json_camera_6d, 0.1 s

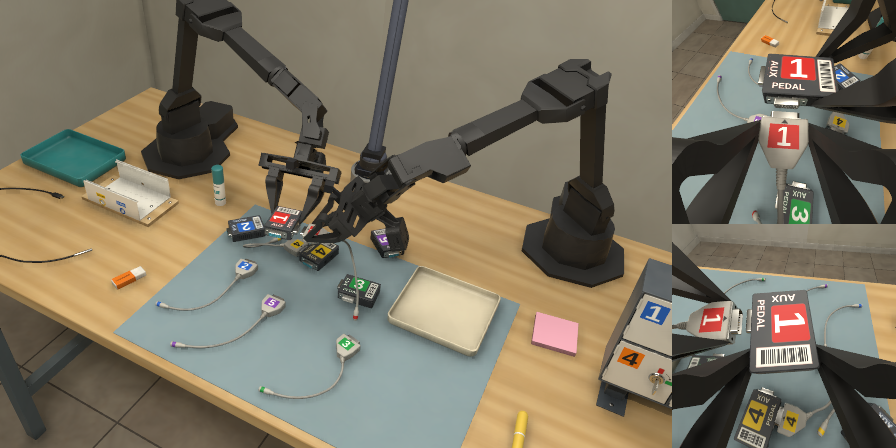R -88 -16 1114, -23 97 -7, -96 -21 18, 49. L -38 14 1070, -71 48 52, 24 -53 82, 39. Camera 828, 4 -78 -62
{"right": {"position": [-0.088, -0.016, 1.114], "rotation": [-0.158, -0.109, -0.981, -0.960, -0.214, 0.179], "gripper": 0.049}, "left": {"position": [-0.038, 0.014, 1.070], "rotation": [-0.666, -0.701, -0.255, 0.239, -0.525, 0.817], "gripper": 0.039}}

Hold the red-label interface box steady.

{"right": {"position": [-0.088, -0.016, 1.114], "rotation": [-0.158, -0.109, -0.981, -0.960, -0.216, 0.179], "gripper": 0.039}, "left": {"position": [-0.043, 0.013, 1.072], "rotation": [-0.667, -0.699, -0.258, 0.240, -0.529, 0.814], "gripper": 0.029}}
